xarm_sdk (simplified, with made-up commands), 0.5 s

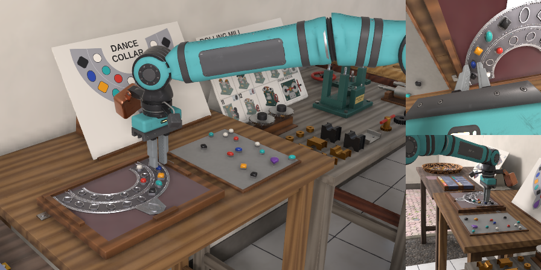R 834 201 871, 0 0 -100, 33 95 0, 17. Camera 255 1126 1450, 40 -81 -43, -89 -45 1
arm.set_servo_cartesian([833.9, 201.4, 871.1, 179.8, -0.2, 161.0])
arm.set_gripper_position(135)

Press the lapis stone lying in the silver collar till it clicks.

arm.set_servo_cartesian([834.5, 200.5, 873.0, 180.0, 0.3, 161.0])
arm.set_gripper_position(3)
